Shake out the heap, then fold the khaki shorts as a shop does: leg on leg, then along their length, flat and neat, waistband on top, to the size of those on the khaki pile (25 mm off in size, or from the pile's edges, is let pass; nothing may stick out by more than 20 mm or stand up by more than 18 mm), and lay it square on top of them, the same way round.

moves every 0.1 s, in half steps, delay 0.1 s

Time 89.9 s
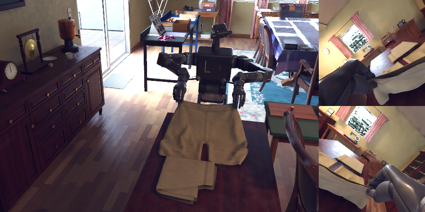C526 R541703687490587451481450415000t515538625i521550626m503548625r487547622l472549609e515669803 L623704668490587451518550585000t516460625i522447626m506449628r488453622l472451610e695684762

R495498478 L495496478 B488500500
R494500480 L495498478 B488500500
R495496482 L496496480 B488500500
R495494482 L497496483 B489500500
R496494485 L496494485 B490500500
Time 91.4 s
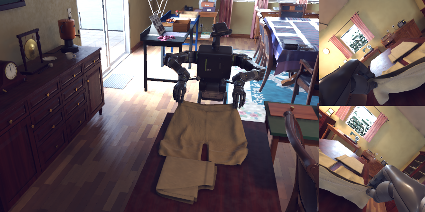C526 R541703687490587451481450415000t515538625i521550626m503548625r487547622l472549609e527672807 L623704668490587451518550585000t516460625i522447626m506449628r488453622l472451610e686684771

R499496502
hold
L501496503
hold
hold
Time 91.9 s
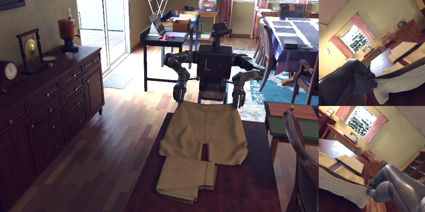C526 R541703687490587451481450415000t515538625i521550626m503548625r487547622l472549609e528672808 L623704669490587451518550585000t516460625i522447626m506449628r488453622l472451610e685684772

hold
hold
hold
hold
L501498503
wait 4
R503502512 L503504512
R506510520 L505510522
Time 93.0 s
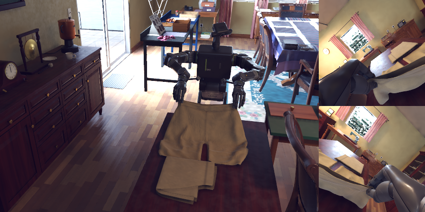C526 R541703687490587451481450415000t515538625i521550626m503548625r487547622l472549609e528672808 L623704669490587451518550585000t516460625i522447626m506449628r488453622l472451610e685684772

R507520532 L508520530
R509526537503500499500 L509526537
R510532545 L510532545503500499500
R511534547 L511532547
R510536549 L512534548
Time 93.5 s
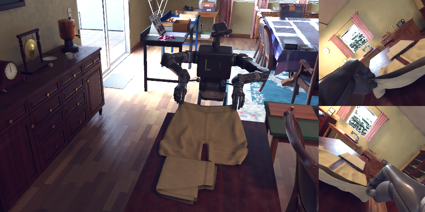C526 R543711696490587452481451415000t515538625i521550626m503548625r487547622l472549609e519673813 L625711678490587452518549585000t516460625i522447626m506449628r488453622l472451610e695689773

R511536547 L512534548502500501500
R512536548503500499500 L512536548e533516509
R512536548 L511536547503500499500
R511534547 L511536547
R511536547502500501500 L511534547503500499500
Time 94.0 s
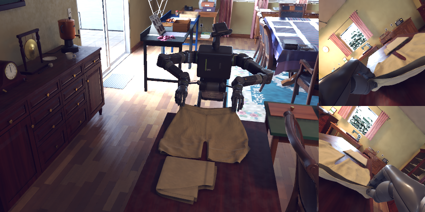C526 R545721708490588453481452415000t515538625i521550626m503548625r487547622l472549609e512677818 L628721690490587453518548586000t516460625i522447626m506449628r488453622l472451610e705694776

R511534547 L512534548
R510536549503498499500 L511534550
R511536547504498500500 L512534548504500500500
R511534547505500498500 L511532547505502498500
R511534547507500499500 L511534547508500497500e520506510
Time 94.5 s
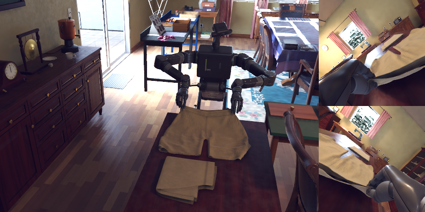C526 R548730720490589455481454413000t515538625i521550626m503548625r487547622l472549609e507681823 L630730702490589455519546587000t516460625i522447626m506449628r488453622l472451610e712699780

R511536547510500498500 L511534547510500498500
R511534547510500498500 L511534545510500498500
R511532547510500498500 L511534547510500498500
R511532547510500498500e493504510 L511534547510500498500
R511534547510500498500e494504508 L511532547510500498500
